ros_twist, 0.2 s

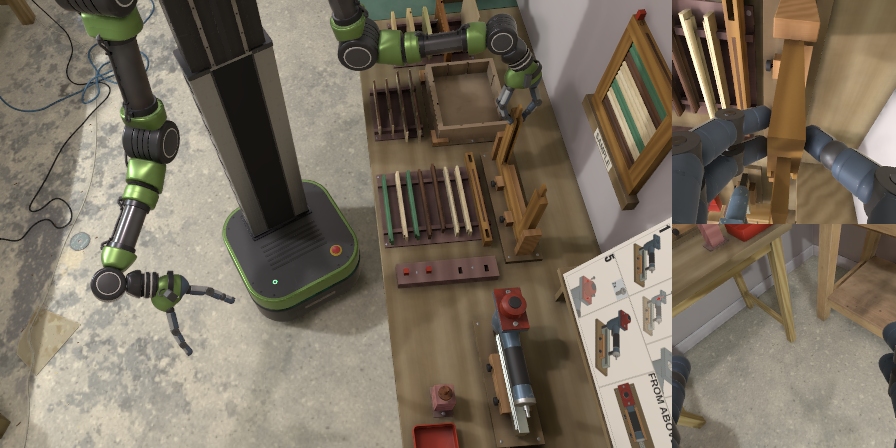R 516 -347 186, 74 37 -56, 41 -91 -6, 126, tips 0 -75 146, 12 74 147, -12 74 147. L 416 594 233, 31 -19 -93, 43 90 -4, 18, tips 0 19 144, 12 -16 147, -12 -16 147. Base. Camera 1074 -216 1395, -46 18 -87, 48 88 -7

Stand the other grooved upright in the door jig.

right_twist: {linear: {x: 0.000, y: 0.000, z: 0.000}, angular: {x: 0.00, y: 0.00, z: 0.00}}
right_gripper: {position: 0.126}
right_thumb: {thumb_x: 0.000, thumb_y: 0.000, thumb_z: 0.000}
right_index: {index_x: 0.000, index_y: 0.000, index_z: 0.000}
right_middle: {middle_x: 0.000, middle_y: 0.000, middle_z: 0.000}
left_twist: {linear: {x: 0.000, y: 0.000, z: 0.000}, angular: {x: 0.00, y: 0.00, z: 0.00}}
left_gripper: {position: 0.024}
left_thumb: {thumb_x: 0.000, thumb_y: 0.009, thumb_z: 0.001}
left_index: {index_x: 0.000, index_y: -0.018, index_z: 0.001}
left_middle: {middle_x: 0.000, middle_y: -0.018, middle_z: 0.001}
cmd_vel: {linear: {x: 0.000, y: 0.000}, angular: {z: 0.00}}
